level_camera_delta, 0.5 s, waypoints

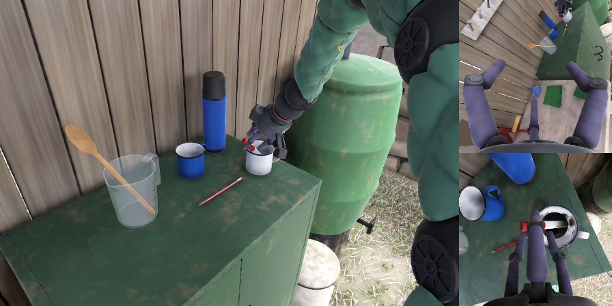R 80 489 800, -39 82 42, 66 -7 75, 47. L -240 218 -65, 6 16 99, 92 37 -11, 102. Camera 595, 1 55 83, 100 -2 0

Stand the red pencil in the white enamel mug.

R494479472496493498482 L500500500500500500500
